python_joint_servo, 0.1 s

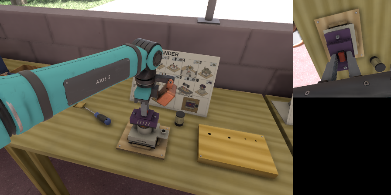R joints 13 -6 101 0 85 67, 583 -116 1006, 0 0 -100, 98 18 0, 22. Camera 138 -316 1434, 73 32 -60, 41 -91 1
arm.servo_j([0.219, -0.106, 1.768, 0.004, 1.476, 1.173])
arm.gripper.move(0.022)

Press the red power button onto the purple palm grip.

arm.servo_j([0.220, -0.106, 1.766, 0.003, 1.478, 1.172])
arm.gripper.move(0.027)
